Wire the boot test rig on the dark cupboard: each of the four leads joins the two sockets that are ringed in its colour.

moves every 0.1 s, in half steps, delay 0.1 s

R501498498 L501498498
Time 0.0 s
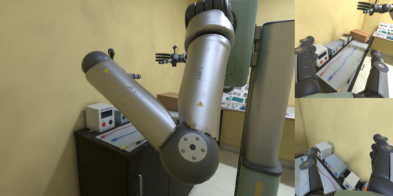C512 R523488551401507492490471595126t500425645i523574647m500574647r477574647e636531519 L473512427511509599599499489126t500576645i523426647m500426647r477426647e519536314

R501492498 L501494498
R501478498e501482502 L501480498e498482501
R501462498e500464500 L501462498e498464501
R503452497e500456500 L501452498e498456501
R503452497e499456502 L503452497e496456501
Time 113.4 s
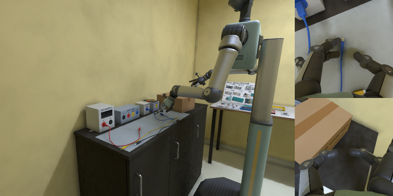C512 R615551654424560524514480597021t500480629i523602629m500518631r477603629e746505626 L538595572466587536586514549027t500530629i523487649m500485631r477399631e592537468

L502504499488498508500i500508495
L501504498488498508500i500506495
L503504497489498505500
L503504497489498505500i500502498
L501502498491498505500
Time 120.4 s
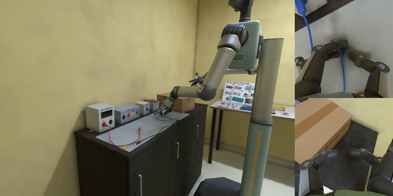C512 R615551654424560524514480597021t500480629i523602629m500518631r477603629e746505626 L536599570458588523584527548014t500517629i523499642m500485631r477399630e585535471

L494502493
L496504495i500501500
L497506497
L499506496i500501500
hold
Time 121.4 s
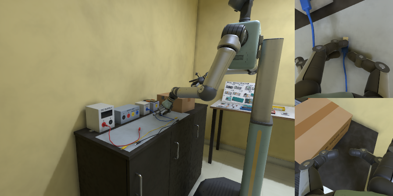C512 R615551654424560524514480597021t500480629i523602629m500518631r477603629e746505626 L534600570458587524580523555014t500517629i523500641m500485631r477399630e586535470

Li500496503
L499502498504498501500i500495504
L499502498i500495504
Li500495504
Li500496503
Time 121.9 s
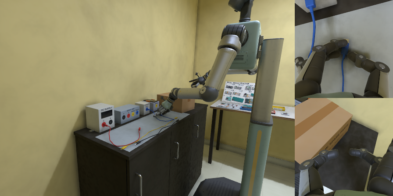C512 R615550654424560524514480597021t500480629i523602629m500518631r477603629e746505626 L533600570458586530577517561014t500517629i523498643m500485631r477399630e587536469

L499504496502502499500i500498501
L499508496511502501500i500500499
L498506499519504503500i500503497
L499506498522504504500i500505496
L499506498520502505500i500506496
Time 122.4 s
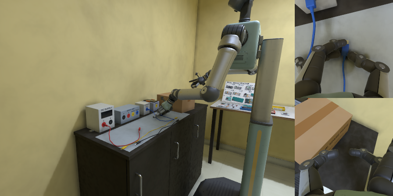C512 R615551654424560524514480597021t500480629i523602629m500518631r477603629e746505626 L533601571458583537578513561014t500517629i523498642m500485630r477399630e588536466

Li500501499
Li500499501
Li500498502
Li500498502
Lt500501506m500509502
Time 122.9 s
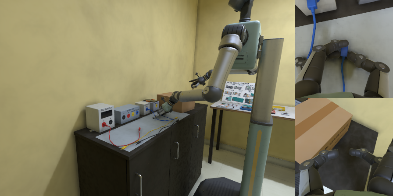C512 R615551654424560524514480597021t500480629i523602629m500518631r477603629e746505626 L533601571456578544578509561014t500516628i523500641m500485631r477398630e590535463

Lt500492508
Lm500509502
Lt500494505m500509502
Lm500509502
Lm500510501
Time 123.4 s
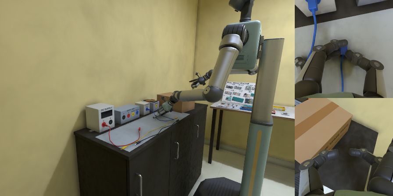C512 R615550654424560524514480597021t500480629i523602629m500518631r477603629e746505626 L533600571456578545578509561009t500512635i523499642m500486638r477398630e590535463

Lm500512499
L497514497
hold
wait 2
Lt500497499m500506498
hold
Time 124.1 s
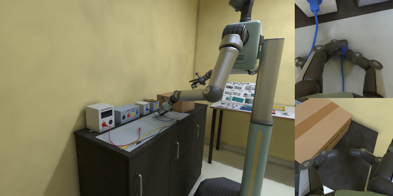C512 R615550654424560524514480597021t500480629i523602629m500518631r477603629e746506626 L533600571456578545578509562007t500513637i523499642m500488640r477398630e590535462

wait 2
L498506499t500498500
L498494499
L498474499
L499458498
L503466497
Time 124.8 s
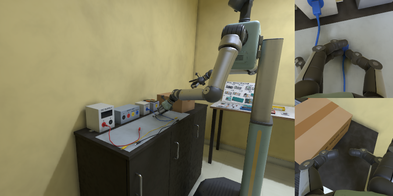C512 R614551655424560524514480597021t500480629i523602629m500518631r477603629e746506626 L532596571456579544578509561003t500512637i523499642m500492639r477398630e590535462

L503486497
L501496498
hold
hold
hold
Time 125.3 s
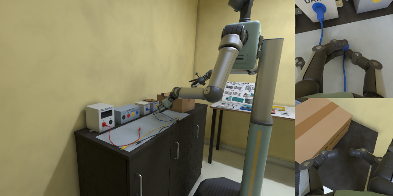C512 R615550654424560524514480597021t500480629i523602629m500518631r477603629e746505626 L533593571456578544578509561003t500512637i523499642m500492639r477398630e590535461

hold
L500500500
Le492496502
hold
L501498498
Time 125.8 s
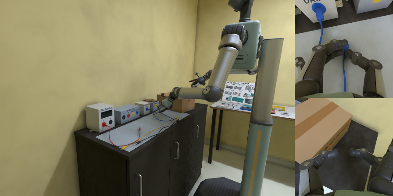C512 R615550654424560524514480597021t500480629i523602629m500518631r477603629e746505626 L533594571456578544578509561003t500512637i523499642m500492639r477398630e589535462

hold
L502500499500502500500t500519504i500433507m500521482r500501500
L502500499t500506500i500405493m500531468r500503503
L504500501498502501500t500490492i500425491m500532463r500506505
L504502501498504501500t500485492i500470490m500505488r500506505
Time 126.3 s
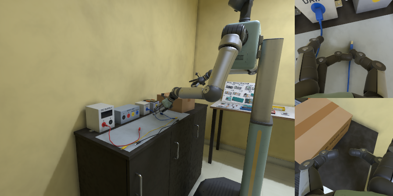C512 R615550654424560524514480597021t500480629i523602629m500518631r477603629e746505626 L533594571457579544579509561000t500521639i523429648m500515618r477402633e589534461

L504502501498504499500t500521502i500479485m500470515r500495495
L502502499496504499500t500520498r500493494
L502500501496504501500t500516494
L504502501498504501500t500503492m500490504
L504502501498504501500t500495494
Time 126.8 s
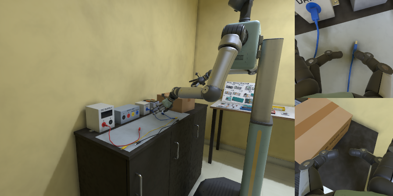C512 R615551654424560524514480597021t500480629i523602629m500518631r477603629e746505626 L534595572459580543581511557027t500533632i523398630m500488630r477398630e588535463

L504500501498504501500t500492497
L502500501498504501500
L502500499t500494500
L502500499498502501500t500493500
Lt500493500
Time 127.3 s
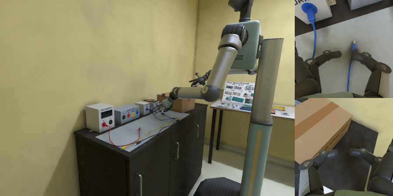C512 R615551654424560524514480597021t500480629i523602629m500518631r477603629e746505626 L535595573459580543583512554020t500524629i523398629m500487631r477398629e588535463

Lt500494500
L501500498t500495500
Lt500499499m500503499
Lt500492495i500502502m500514492r500502502
Lt500499500i500499500m500499500r500500499
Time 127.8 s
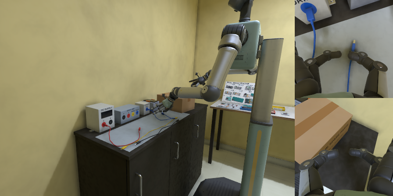C512 R615550654424560524514480597021t500480629i523602629m500518631r477603629e746505626 L535595573460581543583513554011t500518629i523398629m500489630r477398629e588535464

Lt500498501
Lr500498498
Lr500498498
hold
L505500503500504500500
L511506509500510500500
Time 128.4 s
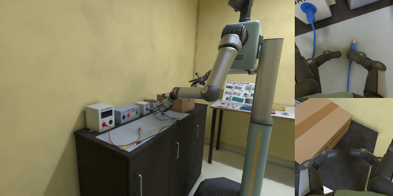C512 R615551654424560524514480597021t500480629i523602629m500518631r477603629e746505626 L535595573460581543583513554010t500515629i523397629m500487630r477401632e588535463

L514510515502512499500r500497498
L514510515500514500500
L511506511500512500500r500496496
L505502505
hold
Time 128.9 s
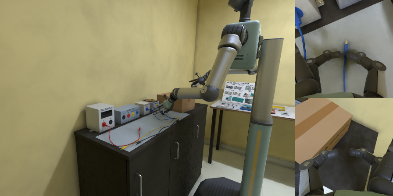C512 R615551654424560524514480597021t500480629i523602629m500518631r477603629e746505626 L538598576464581547588513545010t500515629i523397629m500487630r477399631e587535465

hold
hold
L501504498
L504510499
L509508502
L511502503
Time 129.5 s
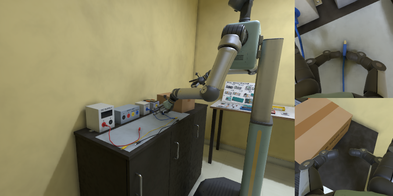C512 R615551654424560524514480597021t500480629i523602629m500518631r477603629e746505626 L538599577465581547589513545010t500515629i523397629m500487630r477397629e587535465

L514498505
L514498505
L513500503
L511500503
L507504502
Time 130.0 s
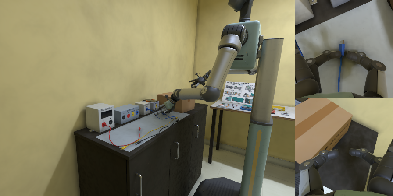C512 R615551654424560524514480597021t500480629i523602629m500518631r477603629e746505626 L541599578465581547589513545010t500515629i523397629m500487630r477397629e589536466

L502506499
L499506498e494498502
L499506498e494498502
Le496500501
hold
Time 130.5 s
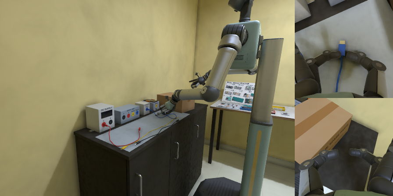C512 R615550654424560524514480597021t500480629i523602629m500518631r477603629e746505626 L542601579464580548589513545010t500515629i523397629m500487630r477397628e588535467

hold
Lm500500502
hold
L501504496t500498499i500501501m500502500r500501501
Lt500496498i500503503m500505498r500504503
Lt500499500i500501500m500500501r500500501
Lt500501501
Li500498498m500497503
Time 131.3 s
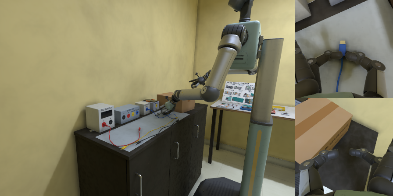C512 R615551654424560524514480597021t500480629i523602629m500518631r477603629e746505626 L542601579464580547589513545005t500513628i523399631m500490628r477399630e588536466

Li500498498
Lm500497503
Lm500497503
Lm500497504
Li500497498
Lm500496504
Li500496496
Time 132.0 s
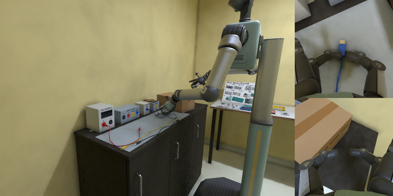C512 R615550654424560524514480597021t500480629i523602629m500518631r477603629e746505626 L542601579464580548589513545008t500514629i523401632m500489630r477397629e588536466

Lm500496504
L499508496
L496510495
L496510495m500495505
L496510495
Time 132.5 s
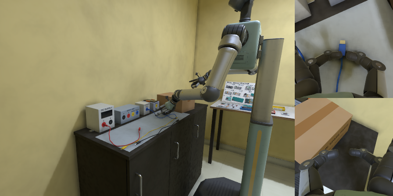C512 R615550654424560524514480597021t500480629i523602629m500518631r477603629e746505626 L542601579464580548589513545007t500514629i523398629m500489629r477397629e588536466

L494510493m500494505
Lm500493506
Lm500492506
L496510493m500491507
Lm500490507
Lm500489507
hold
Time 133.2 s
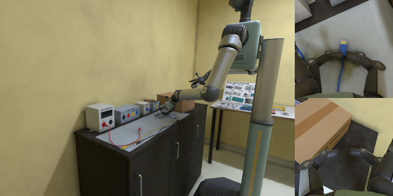C512 R615551654424560524514480597021t500480629i523602629m500518631r477603629e746505626 L541601579464580548589513545007t500514629i523398629m500490629r477397629e588535466

Lm500490507
hold
Lm500491506
Lt500501500m500490506
L499510490
hold
Lt500501500
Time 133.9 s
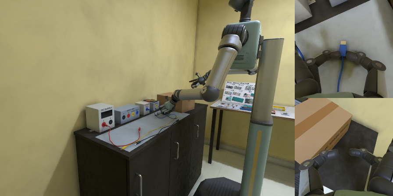C512 R615551654424560524514480597021t500480629i523602629m500518631r477603629e746505626 L541600579464580548589513545013t500515629i523398629m500484631r477397629e588535466

Lm500499500
L499502496m500505497
Lm500506496
Lt500501501m500505497
Lm500503498
